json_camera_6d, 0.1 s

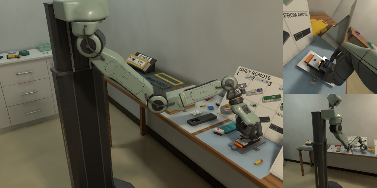R 493 199 1219, 3 91 40, 52 33 -79, 16, tips 22 32 130, 23 79 132, 8 54 76, -13 52 67. Base. Camera 737, -3 -92 -40
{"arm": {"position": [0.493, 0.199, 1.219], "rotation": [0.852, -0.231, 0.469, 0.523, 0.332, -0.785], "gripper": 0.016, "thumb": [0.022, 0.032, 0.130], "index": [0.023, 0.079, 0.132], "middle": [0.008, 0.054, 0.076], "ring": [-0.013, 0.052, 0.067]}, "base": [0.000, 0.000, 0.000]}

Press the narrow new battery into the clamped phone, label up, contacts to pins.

{"arm": {"position": [0.492, 0.201, 1.220], "rotation": [0.852, -0.233, 0.469, 0.523, 0.331, -0.785], "gripper": 0.000, "thumb": [0.023, 0.048, 0.121], "index": [0.026, 0.061, 0.123], "middle": [0.008, 0.054, 0.076], "ring": [-0.013, 0.052, 0.067]}, "base": [0.000, 0.000, 0.000]}
